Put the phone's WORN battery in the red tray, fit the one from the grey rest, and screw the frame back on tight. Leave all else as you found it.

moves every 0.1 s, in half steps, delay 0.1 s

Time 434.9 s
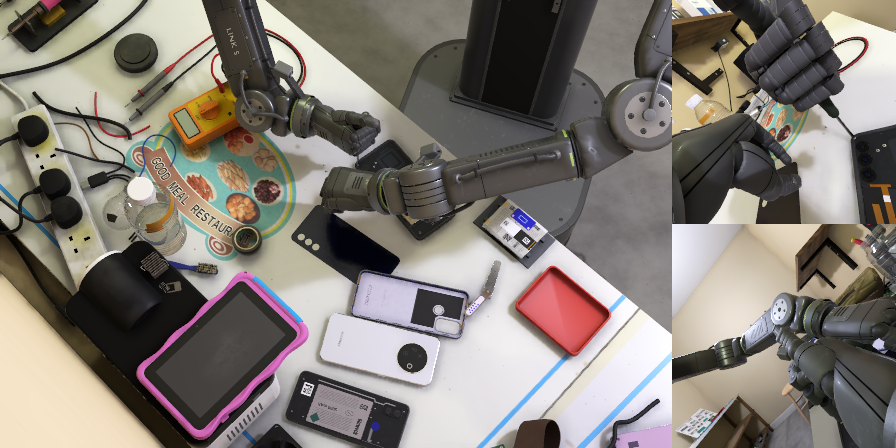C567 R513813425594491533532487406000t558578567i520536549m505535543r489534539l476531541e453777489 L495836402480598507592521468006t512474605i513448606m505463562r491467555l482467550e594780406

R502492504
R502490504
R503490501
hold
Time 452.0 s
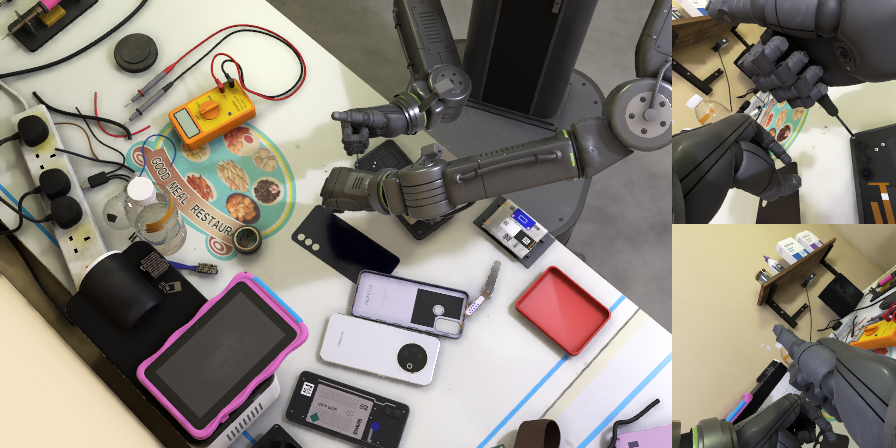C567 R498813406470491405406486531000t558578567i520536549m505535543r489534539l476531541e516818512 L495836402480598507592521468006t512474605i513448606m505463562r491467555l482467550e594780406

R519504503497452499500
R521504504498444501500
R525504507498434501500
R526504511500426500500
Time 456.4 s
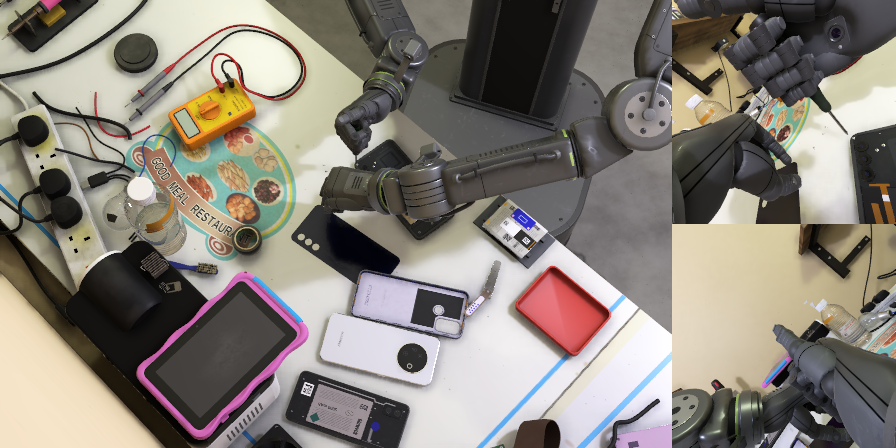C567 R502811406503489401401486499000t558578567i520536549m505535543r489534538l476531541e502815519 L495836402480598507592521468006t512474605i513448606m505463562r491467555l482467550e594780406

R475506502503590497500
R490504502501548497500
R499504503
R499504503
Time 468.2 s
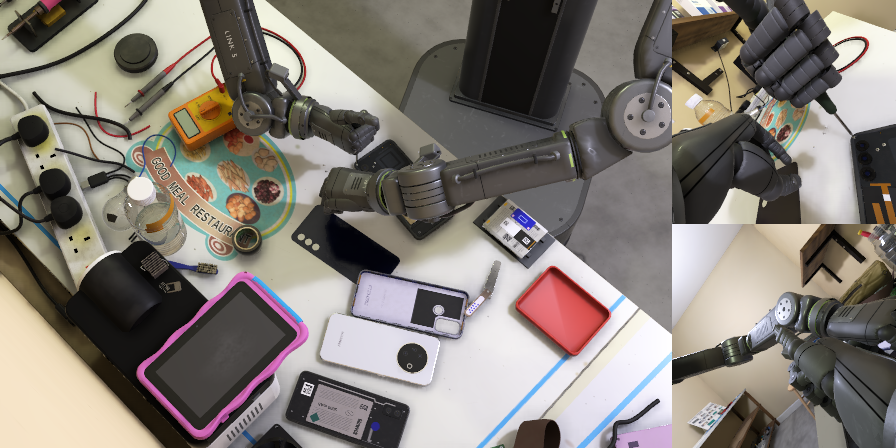C567 R513812426593490535534487407000t558578567i520536549m505535543r489534538l476531541e452777489 L495836402480598507592521468006t512474605i513448606m505463562r491467555l482467550e594780406

hold
hold
R508498488500540500500
R511496476500578500500
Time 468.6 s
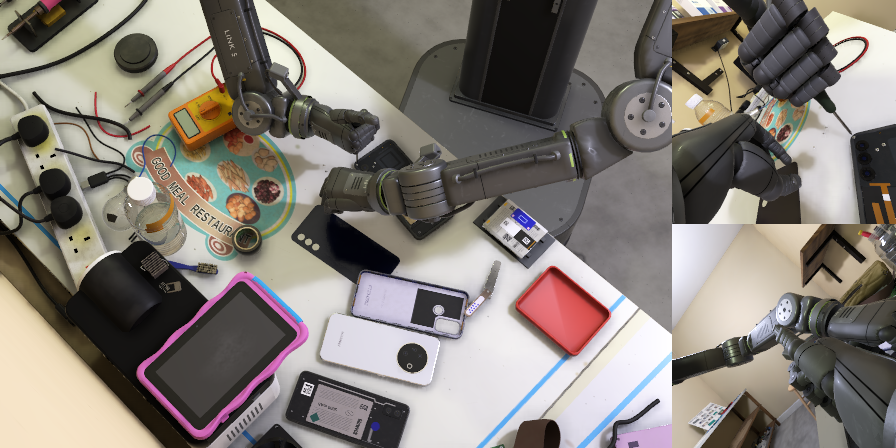C567 R513812425595490530529487405000t558578567i520536549m505535543r489534538l476531541e452777491 L495836402480598507592521468006t512474605i513448606m505463562r491467555l482467550e594780406

R510494468500608500500
R504496464500616500500e519538603
R498500464503618501500
R493504464503616501500
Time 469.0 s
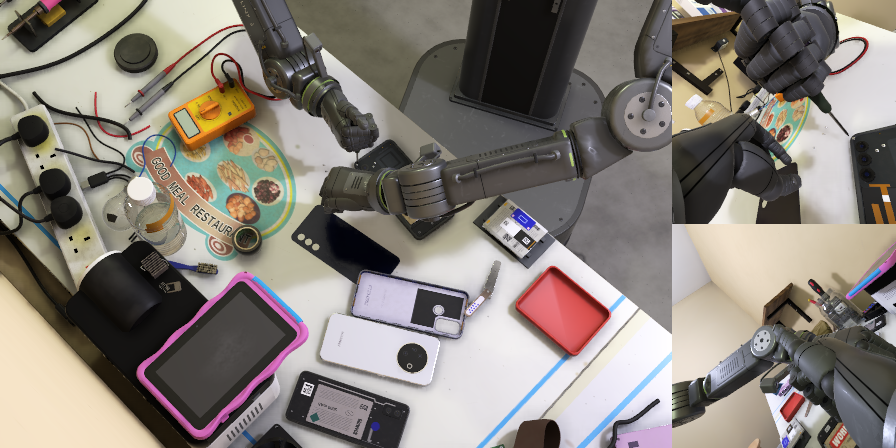C567 R514810416594489467465485407000t558578567i520536549m505535543r489534538l476531541e455782508 L495836402480598507592521468006t512474605i513448606m505463562r491467555l482467550e594780406

R486506467504618500500e621624597
R478508473504612498500e648628579
R480512484506582500500
hold
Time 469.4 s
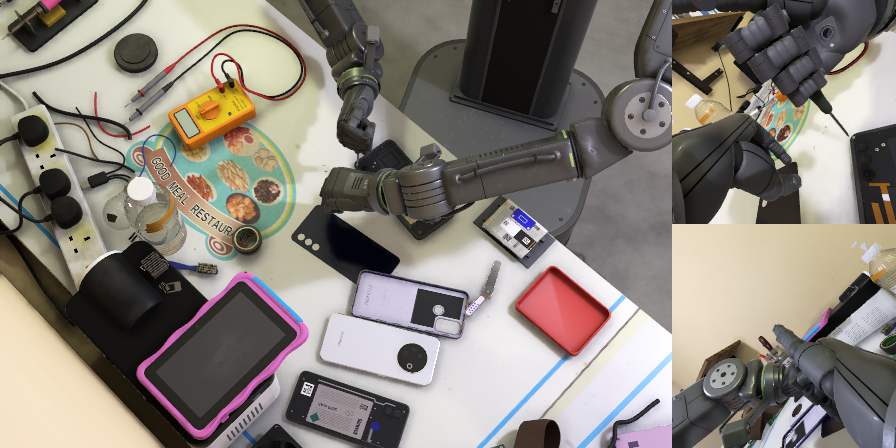C567 R510811409557489418418486445000t558578567i520536549m505535543r489534538l476531541e475802521 L495836402480598507592521468006t512474605i513448606m505463562r491467555l482467550e594780406

R495508498503518501500
R498506501500506500500
R500504500
R503504501
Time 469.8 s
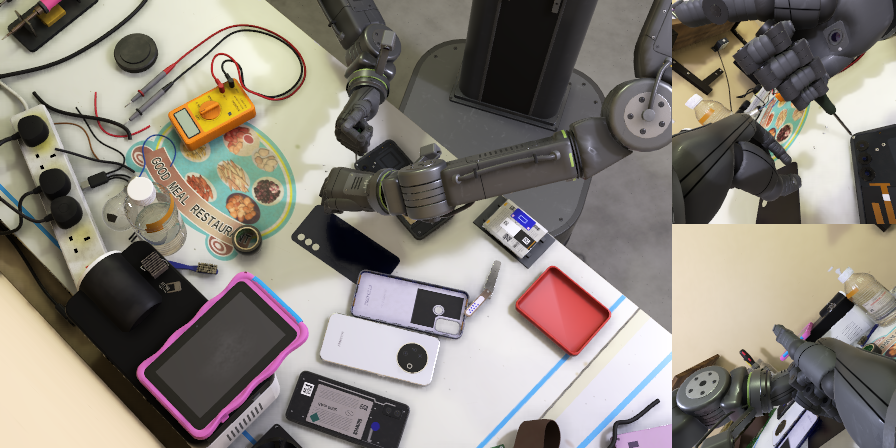C567 R509813409550490414414487451000t558578567i520536549m505535543r489534538l476531541e478804522 L495836402480598507592521468006t512474605i513448606m505463562r491467555l482467550e594780406

hold
hold
hold
R503502501
R503504503
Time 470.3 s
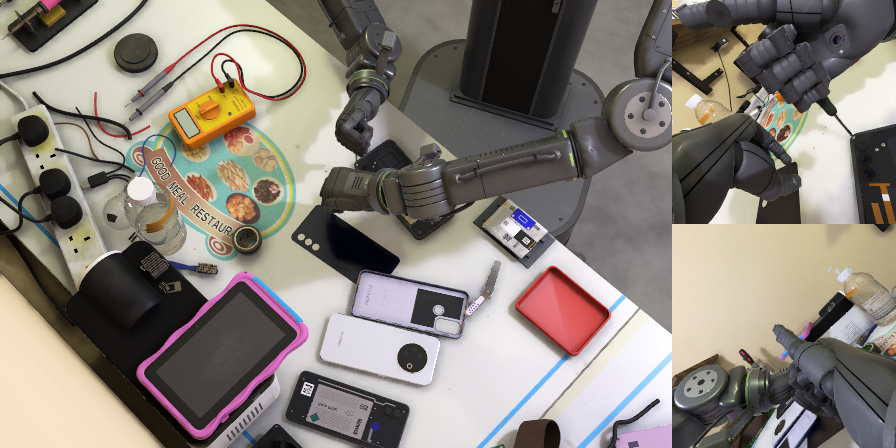C567 R509813408550490414414487451000t558578567i520536549m505535543r489534538l476531541e479804522 L495836402480598507592521468006t512474605i513448606m505463562r491467555l482467550e594780406

R504504505500492500500
R508504508500482500500
R510502509499470498500
R512502512499462498500
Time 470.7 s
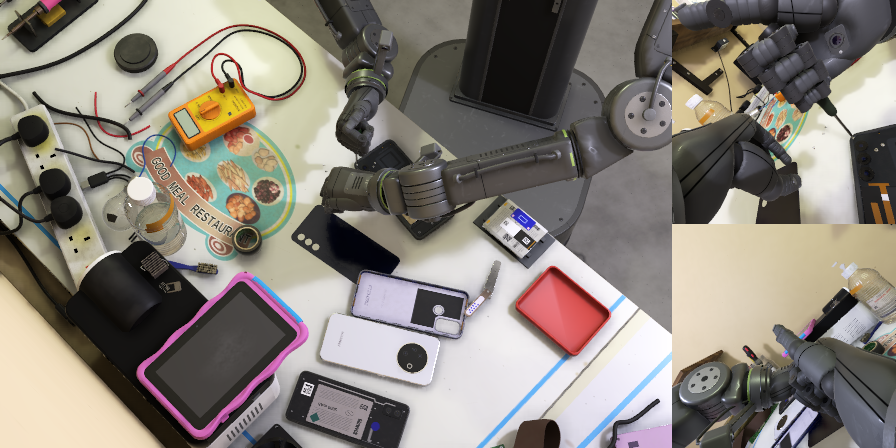C567 R510813409557491419418486444000t558578567i520536549m505535543r489534539l476531541e475801522 L495836402480598507592521468006t512474605i513448606m505463562r491467555l482467550e594780406

R512502514499454498500
R511502517499450498500
R510504518499450498500
R510504518499450498500
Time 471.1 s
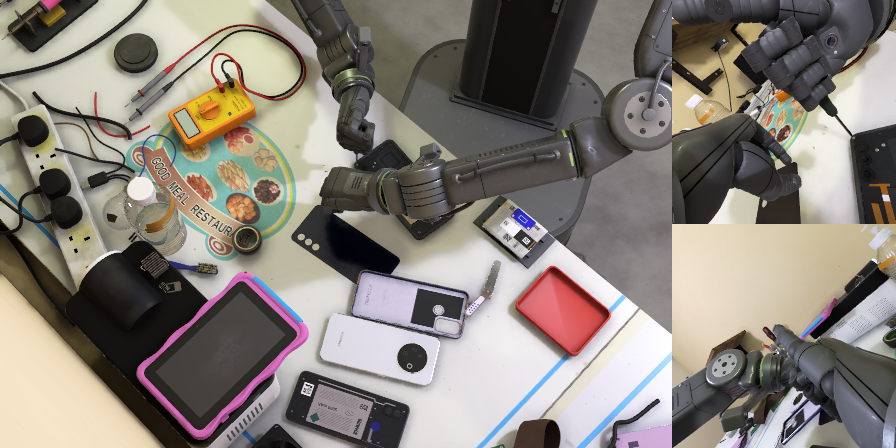C567 R512813412577490437437486424000t558578567i520536549m505535543r489534538l476531541e464793517 L495836402480598507592521468006t512474605i513448606m505463562r491467555l482467550e594780406

R508504518501450497500
R508502518501450497500
R505504517502452499500
R503504518499454498500
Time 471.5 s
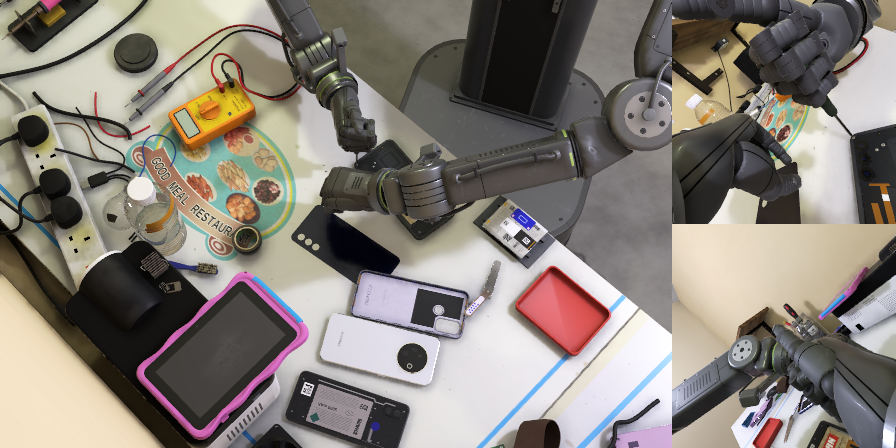C567 R514813416592491462461486409000t558578567i520536549m505535543r489534538l476531541e456784509 L495836402480598507592521468006t512474605i513448606m505463562r491467555l482467550e594780406

R503502518499454498500
R501504519501454497500
R501504517502452499500
R501504517502452499500
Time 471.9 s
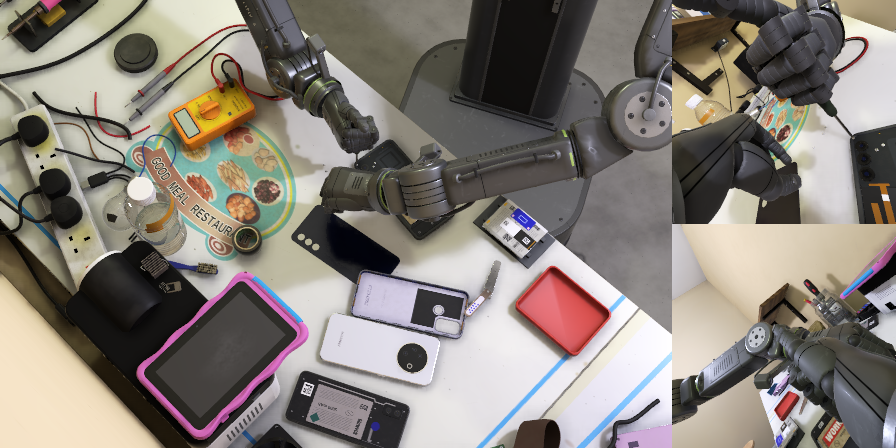C567 R514813419599491487486486402000t558578567i520536549m505535543r489534538l476531541e453780503 L495836402480598507592521468006t512474605i513448606m505463562r491467555l482467550e594780406

R499504518502454499500
R497504519501454497500
R496504517501454497500
R496504517502456499500
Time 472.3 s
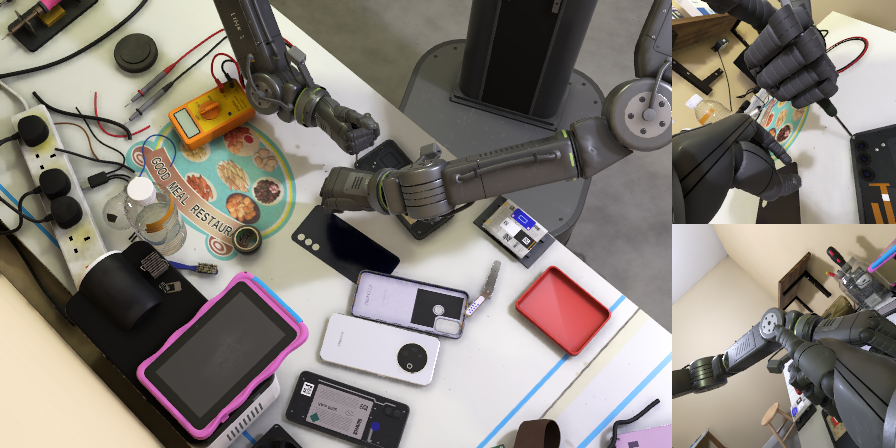C567 R514813423599491514513486402000t558578567i520536549m505535543r489534538l476531541e452778495 L495836402480598507592521468006t512474605i513448606m505463562r491467555l482467550e594780406

R495504515502460499500
R496504512501466497500
R497500508501478497500
R500496506501488497500
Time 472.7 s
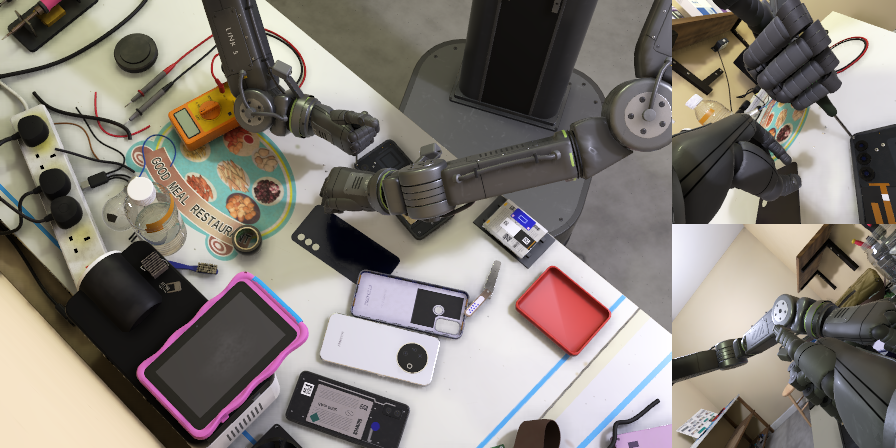C567 R513813425594491533532486406000t558578567i520536549m505535543r489534539l476531541e453777489 L495836402480598507592521468006t512474605i513448606m505463562r491467555l482467550e594780406

R502492504
R503490501
R503490501
hold
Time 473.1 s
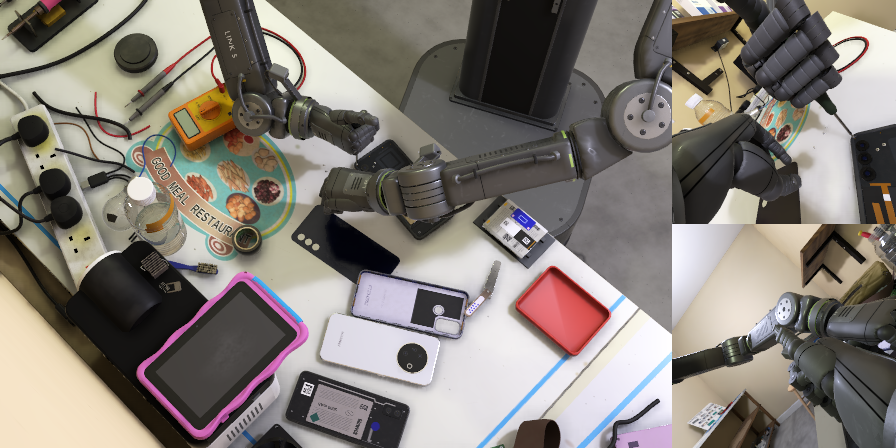C567 R513812425593490535534486407000t558578567i520536549m505535543r489534538l476531541e453777489 L495836402480598507592521468006t512474605i513448606m505463562r491467555l482467550e594780406

hold
hold
hold
hold
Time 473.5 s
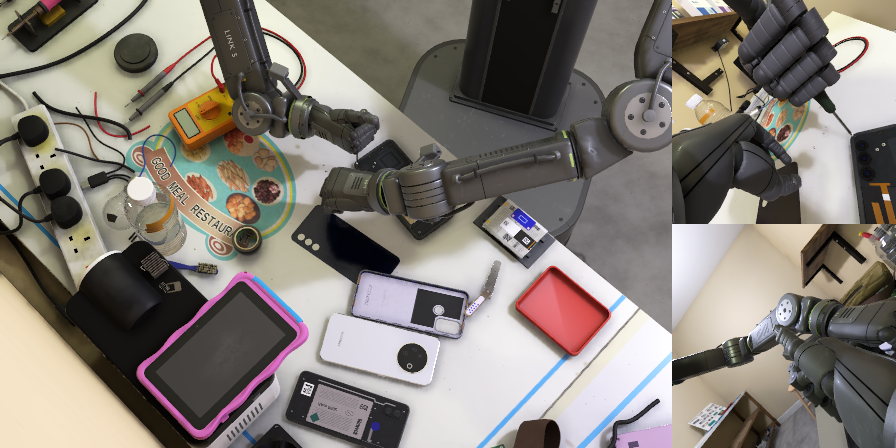C567 R513812426593490535534486407000t558578567i520536549m505535543r489534538l476531541e453777489 L495836402480598507592521468006t512474605i513448606m505463562r491467555l482467550e594780406

hold
R503488501 L506498500517488495500
R501478497500502500500 L507498497537474489500
R487478473500510500500 L509500496549466484500
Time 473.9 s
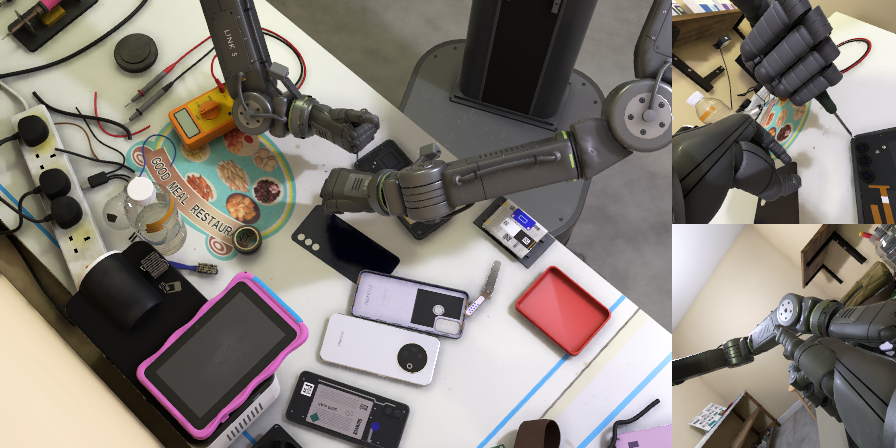C567 R513810425593490535534487407000t558578567i520536549m505535543r489534538l476531541e452776489 L495836402482597514595521475006t512474605i513448606m505463562r491467555l482467550e594781406

R474486453500518500500 L511500495553464482500
R475494456 L511500495553464482500
R487496475 L511500495553462482500
L511500495553462482500
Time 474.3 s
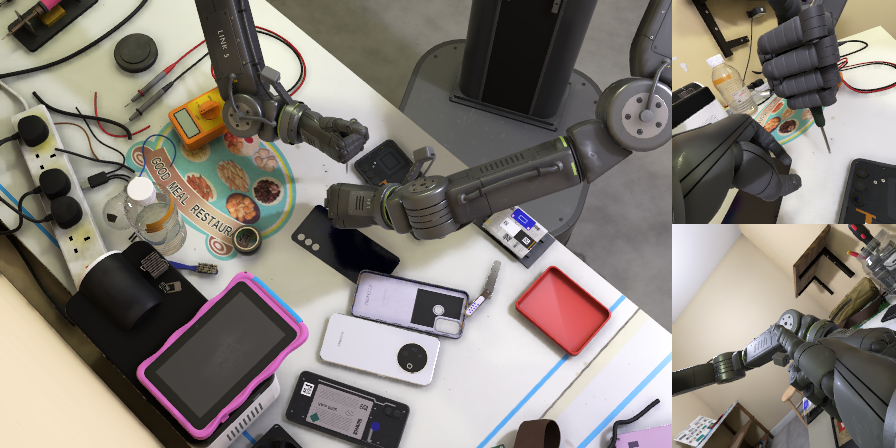C567 R509809418595490528526487404000t558578567i520536549m505535543r489534538l476531541e452776488 L497836401487590542599513502006t512474605i513448606m505463562r491467555l482467550e593782407

L512502497551464483500
L509510505540472487500e494506507
R502500499 L504518516527482491500
R503508492 L499526524513490495500
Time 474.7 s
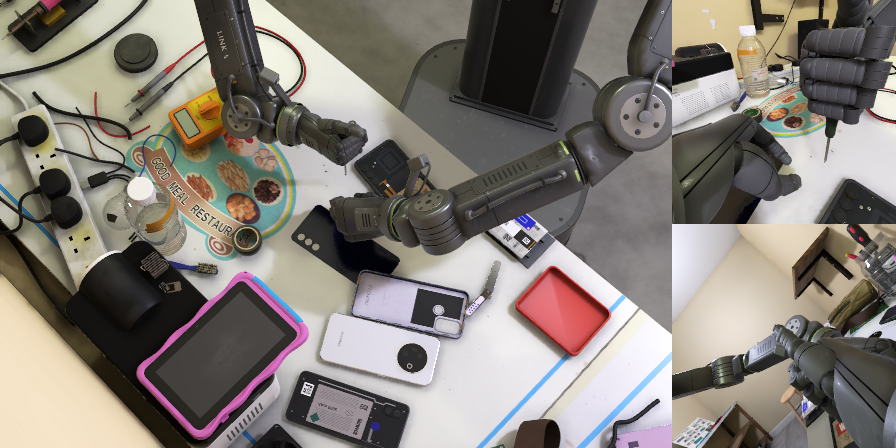C567 R509808418596490527526487404000t558578567i520536549m505535543r489534538l476531541e452776488 L498838402485578561598502522006t512474605i513448606m505463562r491467555l482467550e592783408

R506514484 L497530529
R509520479 L497528523
R510520478501502502500 L500522515
R507520482
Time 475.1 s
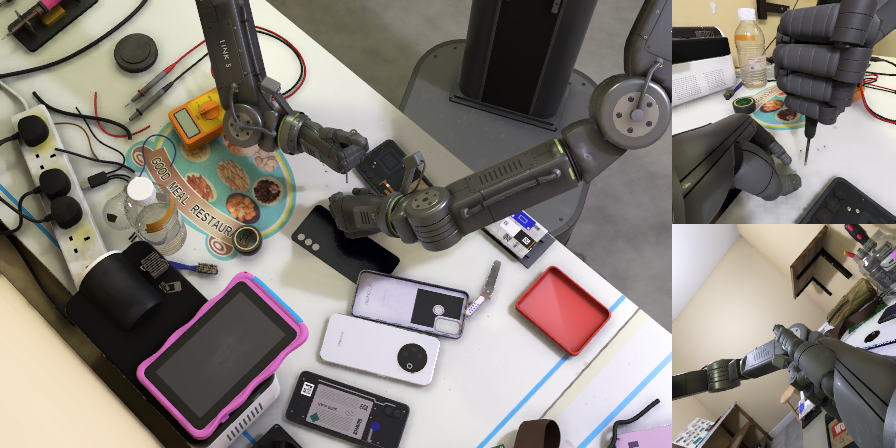C567 R510812415596490527526487404000t558578567i520536549m505535543r489534538l476531541e455779485 L497843406485577562597500524006t512474605i513448606m505463562r491467555l482467550e591786411

R507516486
hold
R503504497 Lt499500500
hold
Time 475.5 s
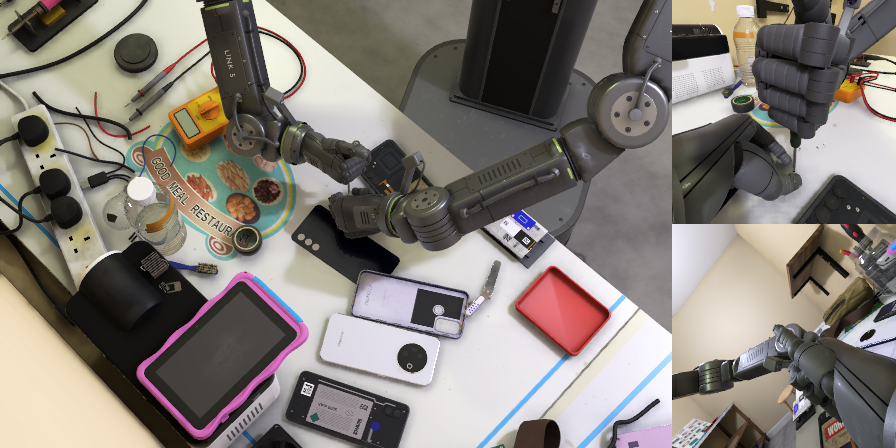C567 R510814413596490527525487404000t558578567i520536549m505535543r489534538l476531541e456780483 L497843406485577562597500524006t513474605i513448606m505463562r491467555l482467550e591786411

hold
hold
hold
hold
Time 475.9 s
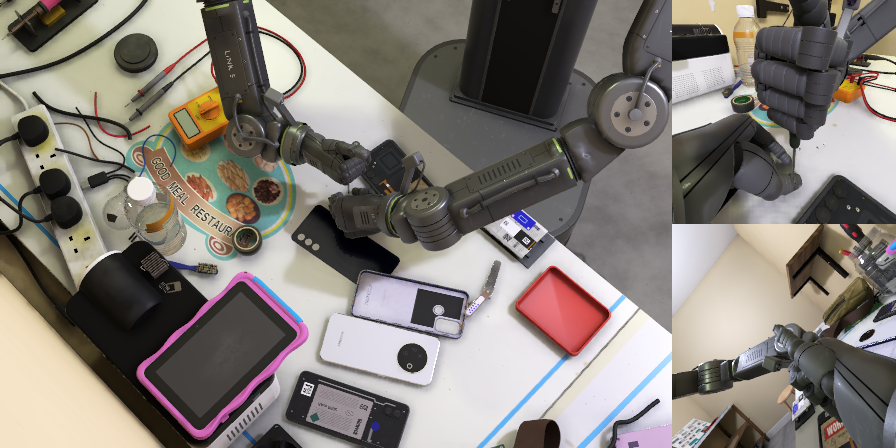C567 R510814413596490527525487404000t558578567i520536549m505535543r489534538l476531541e456780483 L497843406485577562597500524006t513474605i513448606m505463562r491467555l482467550e591786411

hold
Lt498499499
R502496499 Li500500499
hold
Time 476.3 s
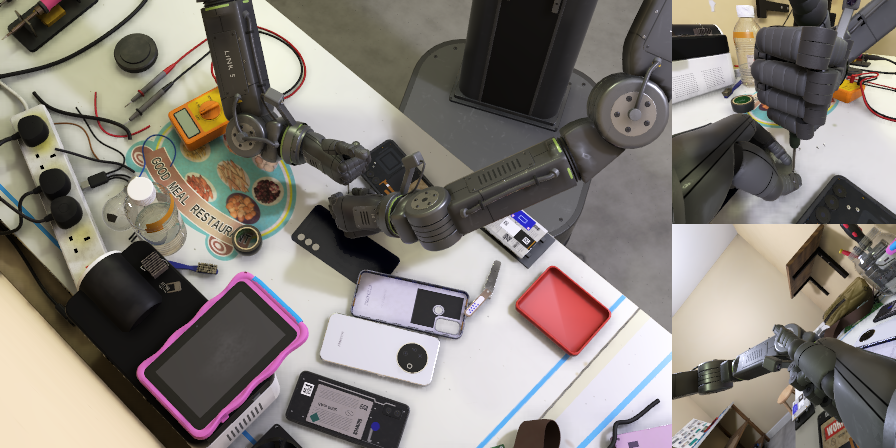C567 R510814413596490527525487404000t558578567i520536549m505535543r489534538l476531541e456780482 L497843406485577562597500524005t513473604i513448605m505463562r491467555l482467550e591786411

Lt498500500
hold
Li500499501
hold
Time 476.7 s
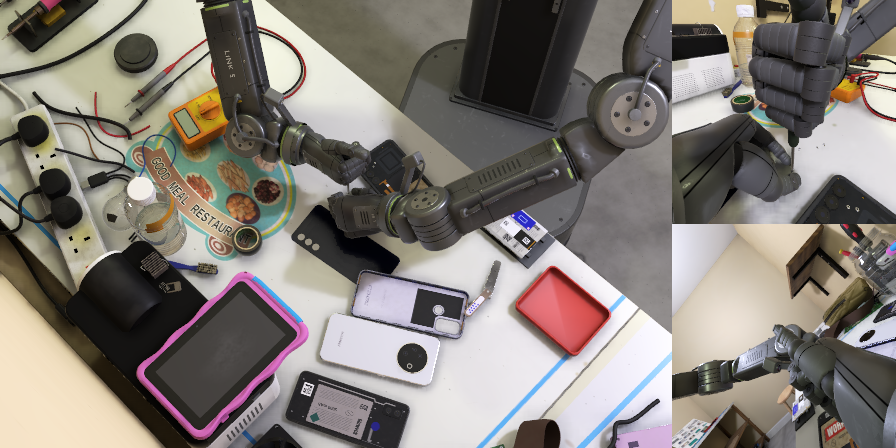C567 R510814413596490527525487404000t558578567i520536549m505535543r489534538l476531541e456780482 L497843406485577562597500524005t513473604i513448605m505463562r491467555l482467550e591786411

hold
hold
Lt499496500i500505500
hold
